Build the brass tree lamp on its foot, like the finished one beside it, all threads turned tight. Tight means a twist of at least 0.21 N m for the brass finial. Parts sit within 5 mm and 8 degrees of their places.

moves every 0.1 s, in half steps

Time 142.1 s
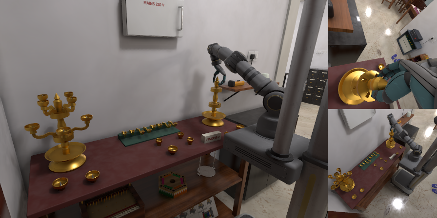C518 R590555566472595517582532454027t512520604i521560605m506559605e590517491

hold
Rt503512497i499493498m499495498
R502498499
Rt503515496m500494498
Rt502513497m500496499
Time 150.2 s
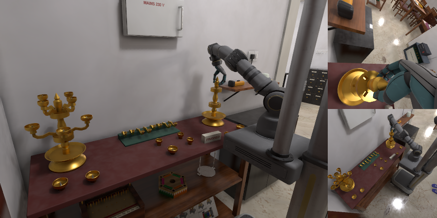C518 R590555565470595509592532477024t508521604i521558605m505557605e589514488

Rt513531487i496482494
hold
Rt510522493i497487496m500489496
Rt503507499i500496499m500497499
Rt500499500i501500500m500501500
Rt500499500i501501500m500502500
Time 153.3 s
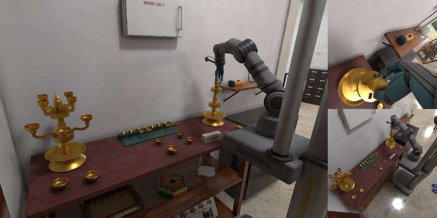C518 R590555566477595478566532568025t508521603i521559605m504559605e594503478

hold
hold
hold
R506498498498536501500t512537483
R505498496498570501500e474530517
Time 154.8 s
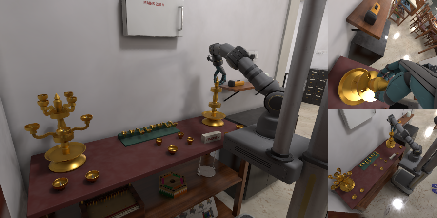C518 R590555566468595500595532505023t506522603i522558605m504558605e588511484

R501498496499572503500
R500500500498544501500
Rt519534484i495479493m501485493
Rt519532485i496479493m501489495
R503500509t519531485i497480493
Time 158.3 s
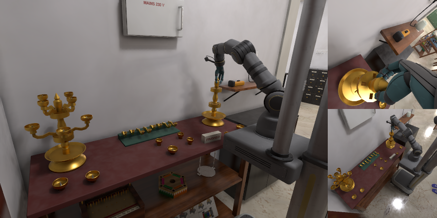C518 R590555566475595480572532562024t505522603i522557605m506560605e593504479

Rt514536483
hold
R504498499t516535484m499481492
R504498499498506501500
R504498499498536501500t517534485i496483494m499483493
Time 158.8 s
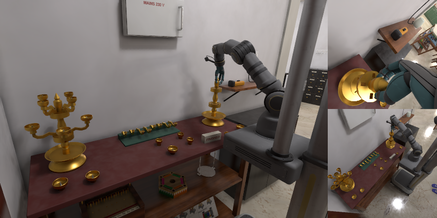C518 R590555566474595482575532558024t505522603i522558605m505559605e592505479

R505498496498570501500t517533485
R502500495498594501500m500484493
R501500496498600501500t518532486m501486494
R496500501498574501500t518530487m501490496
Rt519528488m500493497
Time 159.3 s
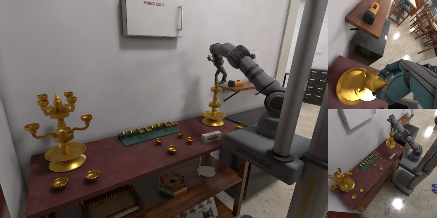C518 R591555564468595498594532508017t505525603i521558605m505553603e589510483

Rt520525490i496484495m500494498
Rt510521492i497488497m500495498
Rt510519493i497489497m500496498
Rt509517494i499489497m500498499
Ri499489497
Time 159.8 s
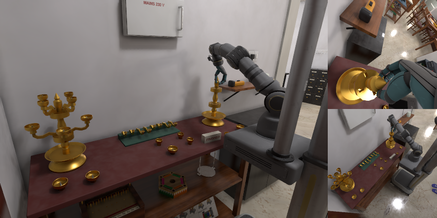C518 R591555564468595499595532504016t504527602i520559605m504552602e589511484

Rt510513496i499491498m501499500
Rt509503499i499497499m501505501
Rt508491502i500504500m501512503
Rt508487502i500506500m501513502
Rt510487502i501506500m501511502
Rt508490501i500505501m500505501
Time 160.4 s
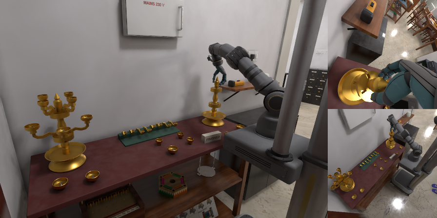C518 R590555566468595499595532505038t512514604i520565605m505565605e589511485

Rt503496500i500502500
Rt500500501
R501500502501480502500t498502500i500499500
R501500504500446500500e502484482
R502498506500414500500
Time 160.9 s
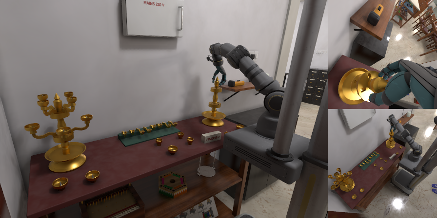C518 R590555566468595493592533521041t513513605i520566605m505566606e589510484

R502498506500396500500
R500498506500390500500
R500500506500390500500
R498500505502388499500
R498500505502388499500
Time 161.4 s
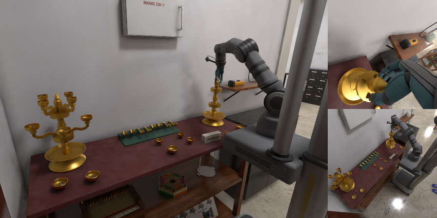C518 R591555566483595473549532581040t513513605i520566606m505566606e595503479

R497498503502408499500t500505500i500494500m500494500
R499498503500444500500t500511500i500488500m500488500
Rt500505499i500497499m500497499
Rt501518496i499492498m500492497
R500500500500498500500t503531488i498485495m500488494
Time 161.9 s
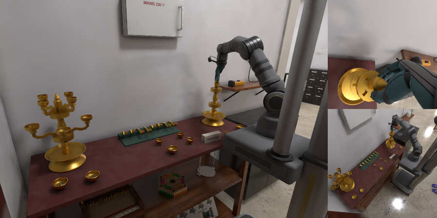C518 R591555566493595469520532592028t513519604i520560605m505559605e600500478

Rt505538483i498480494m499483493
R503500501500526500500e482508498
R504500499498570501500t505538482i498479493m499481492
R504500499498586501500
R503498501500564500500
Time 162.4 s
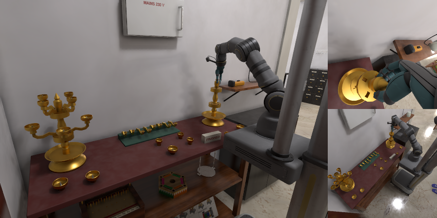C518 R590555566482595473549532581024t506522603i522558605m503558605e596502478

R503498501499532498500
Rt514536483
hold
hold
R504498499498534501500t516534484m501482492
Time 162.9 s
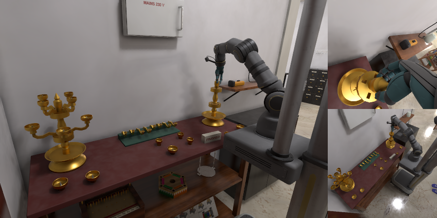C518 R590555566481595475556531576023t504522603i522557605m503558605e594503478

R506498498498568501500
R505498496498594501500t517533485i495482494m501483493
R502498495498598501500t519533485
R499500498498572501500t520531486i495483494m500485493
Rt521529487m499488495
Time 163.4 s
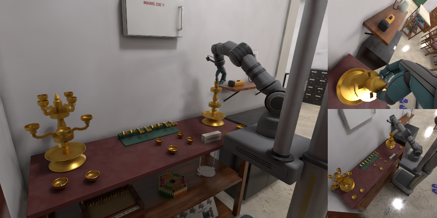C518 R592555565470595490589532534018t503525602i521557605m506554604e590507481

Rt511524491i497487496m499491496
Rt510522493i498489497m500494498
R493500511t510519493m500496498
Rt511517495i499490498m501497499
Rt510514496i499491498m501499499
Rt510504500i499498499m501505501
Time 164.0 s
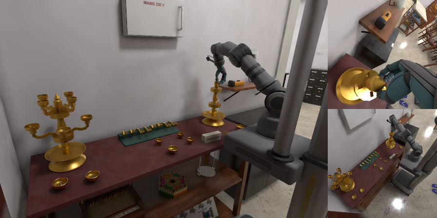C518 R591555565470595490590532530016t503526602i521558605m505552603e590508481

Rt508491502i499505500m501511502
Rt508487502i499507500m501513502
Rt510487502i500507501m500512502
Rt509491501i500505500m500506501
Rt504496500i500502500
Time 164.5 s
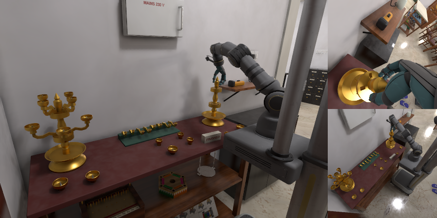C518 R591555566469595490590532531042t514512605i520566605m505566605e590508482

Rt501500500
R501500502500480500500t498502500i500499500m500499500
R499500504500446500500
R499500504500414500500
R500500506500396500500
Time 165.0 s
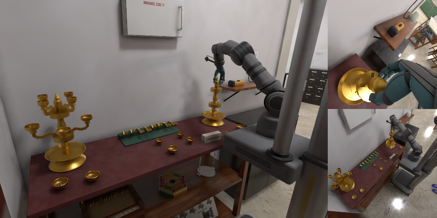C518 R591555566474595481575532558040t513513605i520566605m505566605e592506480

R498500505500390500500e533468484
R498498505500388500500
R497498503500388500500
R497498503502388499500
R497498503502408499500t500506500i500495500m500494500
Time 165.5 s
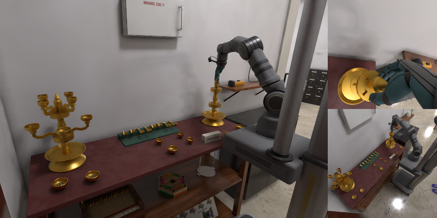C518 R591555566497595468510532594040t513513605i520566605m505565605e600500478

R499500503502444499500t500511500i500489500m500489500
R501500502500476500500t500506499i500498499m500498499
Rt501518495i499492498m500493497
R500500500t503531488i498486496m499488494
Rt504538482i498480494m499483493
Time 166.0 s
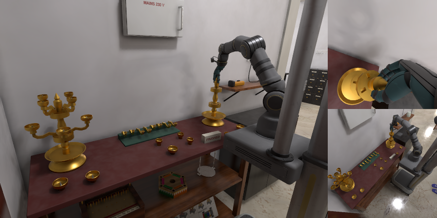C518 R591555566502595468493532595027t513520604i520560605m505559604e602499479

R501500502500526500500t504537483
R504498501498570501500t505537483i498480494m500481493
R504498501498586501500t505537482
R504498501500564500500m500481492
R504498501500532500500t511537482
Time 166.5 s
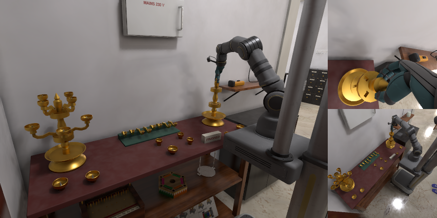C518 R590555566489595471530531590024t504522603i521558605m506559605e599500478

Re488508502
Rt516536483m499480491
hold
Rt517535483i496483494
Rt517535484m498481492
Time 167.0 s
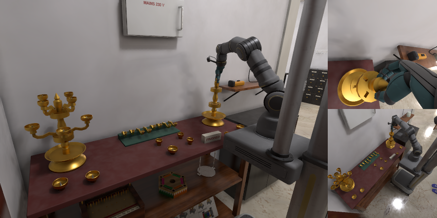C518 R590555566488595471532531589024t505521603i521558605m507559605e597501478

R503498501497508499500t517534485i496484495
R504498501497536499500t517534485m497482492
R504500499498570501500t517534484
R501500497498594501500
R499500498498600501500t518533485m500486494
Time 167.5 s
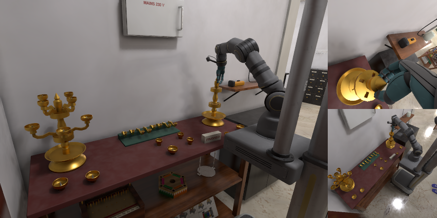C518 R592555565478595477563532571018t507523603i520558605m504550602e595502478

R494500502498574501500t518531486m501493497
Rt508526489i499487496m501497499
R491502510t508526490i498483496m500495500
Rt508522492i499485496m500497501
Rt509518494i499486497m500498501
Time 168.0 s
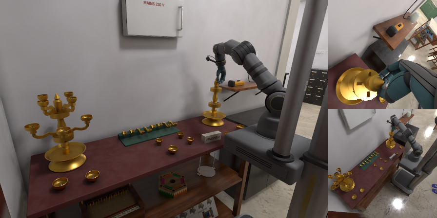C518 R592555565473595483579532553009t505529602i520557605m505545601e592505479

Rt509514496i499488497m500500501
Rt509511498i499490498m500502502
Rt509501500i499497499m501510503
Rt508489502i500506500m501518504
Rt507485502i500508500m501521504
Rt510484502i500509500m501518503
R497500503t510489501m500508501
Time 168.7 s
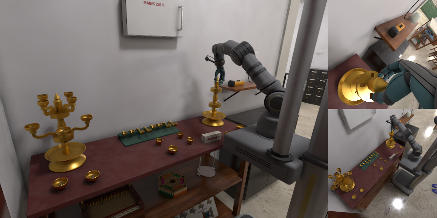C518 R591555566473595483578532553036t510515604i520564606m505564605e591506480

Rt504496500i500502500m500502500
Rt501500500
R498500501501480497500t498503500i500499500
R499500503502446495500t498502500m500499500
R497500503506414494500
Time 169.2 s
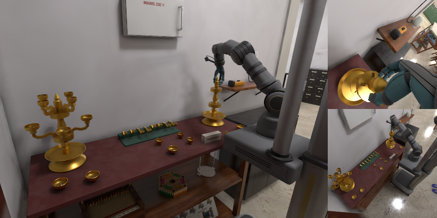C518 R590555566476595480572531561041t513512605i520566606m505566605e592505479

R497498503508396493500
R495498504509390495500
R494498502509390497500
R494498502510390499500
R496498499511390500500
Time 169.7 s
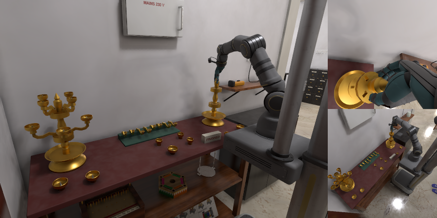C518 R590555566497597475508525597040t513513605i520566606m505566605e601497475

R497498499511408500500
R498498501507442502500
R500500500
hold
hold
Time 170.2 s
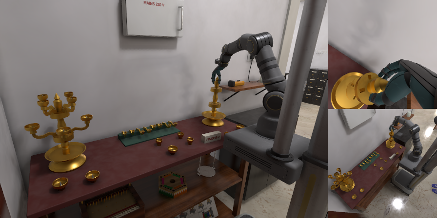C518 R590555566506598481468520593040t513513605i520566606m505566605e607495475

hold
Rt500503500i500497500m500497500
Rt500508500i500491500m500491500
Rt500504500i500496500m500496500
Rt501511498i499494499m500495498
Rt502525492i498488496m500489495
Rt504537484i498481494m499482493
R501498502500502500500t504537483i498481494m499482493
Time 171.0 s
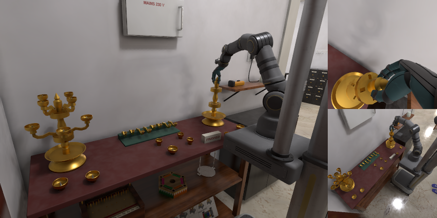C518 R590555566506598481468520593026t513520604i520558605m505559604e607495475

R501498502500516500500t504537482i498481494m499481492
R501498502499528498500t503532487i498485496m500484494e483502493
R503498503499526498500t503531487
Rt505534485i498484495m499482493
Rt507538482i498482494m499480492
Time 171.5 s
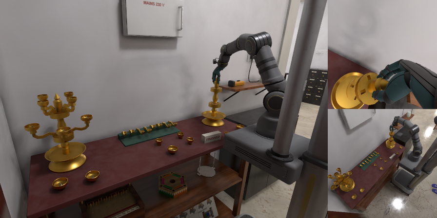C518 R590555566504598481480520596025t510520604i520557605m506559605e605495474

Rt508537482i498483494m499481492
R503498503500502500500t508536483i497484494
hold
Rt507535485i497485495m498482493
Rt507534485
R503500501498512501500t508533485i498486495m498483493
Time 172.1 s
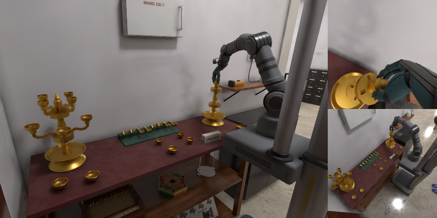C518 R590555566503598481482519596025t510520604i521556605m506559605e605495473

R503500503498536501500t508533486
R503500503498544501500t508532487m499484494
Rt509531487
R503498503499516498500i497487496
Rt512531487
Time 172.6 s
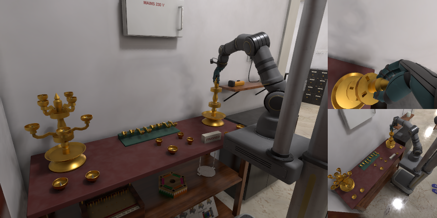C518 R590555566499598480500520598024t507521604i521556605m505559605e603496473

Rt513531488
hold
R503498503498506501500t514530488m499485494
R503498503498518501500
R505498502498530501500t515529488i496488496
R503498501500528500500
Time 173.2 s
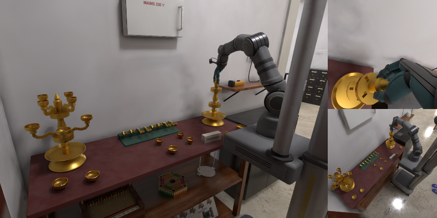C518 R590555566497598480510520598024t508521604i521556605m504559605e602496473

hold
Rt516530488i497487496
Rt515531487i497485495
R499500503497504499500t515532486
Rt516532486
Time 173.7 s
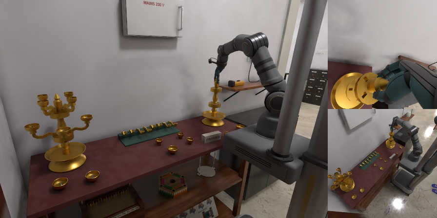C518 R590555566496598481515520597024t508521604i520557605m504558605e601496472

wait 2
Rt509517496i499492498m500493498
Rt499500500i500499500m500500501
Rt500499500i500501500m500501500
Rt501499500i499502500m500502500
R500500500t502499500i500503500m500503500
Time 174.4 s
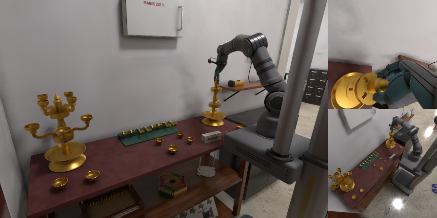C518 R590555567496598480516520597029t507518604i520559605m504559605e601497473

Rt502498500i500503500m500503500
Rt503492500i500508500m500508500
Rt504493500i500506500m501506500
Rt503496500i500503500m501503500
Rt502500500
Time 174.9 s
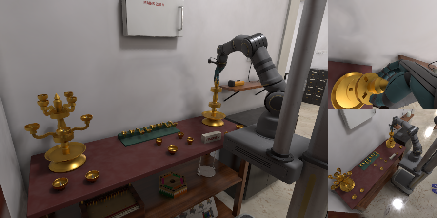C518 R590555566496598480516520597042t511511604i520566605m505566605e601497473

R500500500500486500500
R500500500500460500500t501501500m501500500
R500500500500434500500t501501500
R501498502500422500500
R499498503500432500500t500506500i500495500m500495500
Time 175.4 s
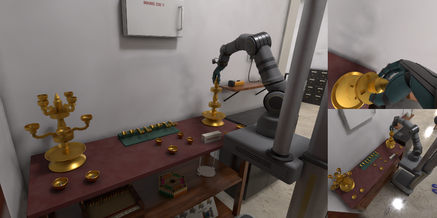C518 R590555566504598480481521596040t512513604i520565605m506566605e605495474

R499498503501458502500t500511500i500489500m500489500
Rt500512500i500488500m500488500
Rt500503500i500497500m500498500
Rt501510497i499498498m500499498
Rt503526491i498491496m499491495
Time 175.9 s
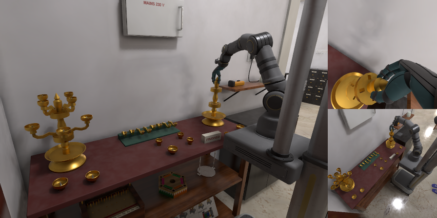C518 R590555566506598481468520593028t512518604i520558605m506559605e607495475

Rt505538482i497483493m499484492
Rt504536483i498483494
R501500502500512500500t504538482i498481494m499481492
R501500504499534498500
R501498504499542498500
R501500504499534498500
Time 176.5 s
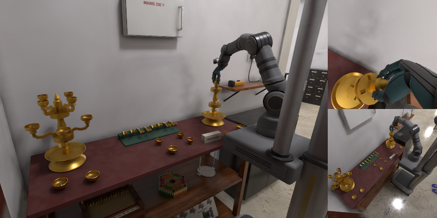C518 R590555566504598480481520596024t510520604i521556605m504558604e606495474

hold
hold
Rt511538482i497484494m501481492
hold
R503500503500504500500
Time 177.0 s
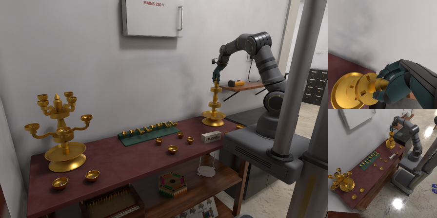C518 R590555566502598480488520597024t509520604i521555605m505558604e605495474

R501500502498520501500e482506498
R499500503498536501500
R499500503498534501500
Rt513538481
hold
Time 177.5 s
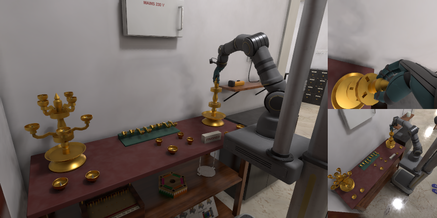C518 R589555566498598480504520598023t505521604i521555604m506559605e602496473

hold
Rt516538481i496484494
hold
Rt517539481
hold
hold
Rt518539480
hold
hold
Rt519539479m498480491
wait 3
R501500504499518498500
R501500504499532498500t519540478i496483493
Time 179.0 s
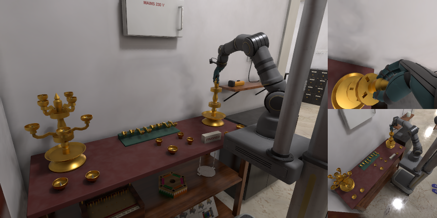C518 R589555566498598480505520598024t508520604i521555604m506559605e602496473

R501498504499532498500
R507498502497520499500t504531484m499480491
Rt491506499i499486495m500482493
R507494489t490499506
Rt491499505m500484494
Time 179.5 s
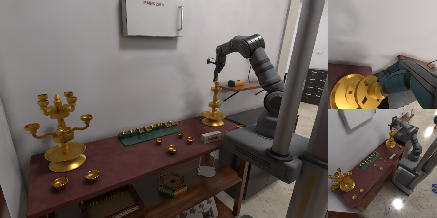C518 R589555568496598481519520596000t525554590i517548603m508551604e599498473

Rt492496505i500489497m496487495
Rt490491506i501493498m496491497
R502498493t491468512i502510502m497506501
R499500503t491467512i503513501m499509500
R493498509t490470511i502508501m499506500
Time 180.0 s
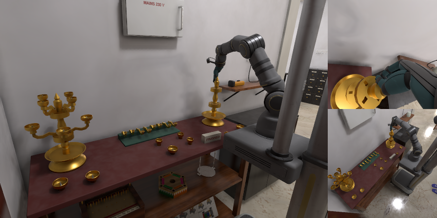C518 R588555569496598481519520596000t524543598i519554605m505556605e599498474

R491494510t488465507i501508500m500508500
R490486508t485463502i500509500m500509500
R493480505t485469498i500509500
R495480504t493487498
R499480503t501504500
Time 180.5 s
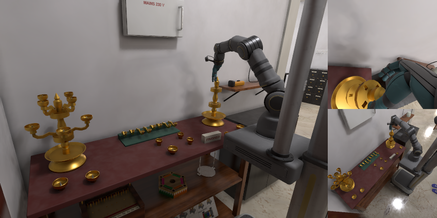C518 R586552570496598480519520596056t507499603i520567605m505567605e598500476

R502482499503494501500t505511501
R504486494507482502500t505510501
R507490491511470500500t503506501
R509492489515462501500
R511492488517458500500
